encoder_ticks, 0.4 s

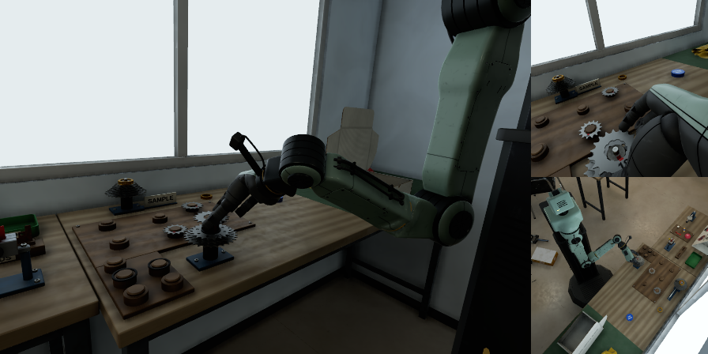R joints -89 -4 120 -51 -91 115, 271 438 100, 29 62 -73, 91 -41 2, 46, tips 19 12 149, 20 100 150, 8 53 79, -14 50 70. Torso joints 642. Base. Camera -327 555 331, 91 -35 -23, -34 -94 6
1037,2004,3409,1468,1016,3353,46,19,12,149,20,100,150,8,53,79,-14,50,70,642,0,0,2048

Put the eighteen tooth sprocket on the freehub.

1037,2003,3405,1469,1019,3357,31,20,19,148,20,94,150,8,54,79,-14,50,71,642,0,0,2048
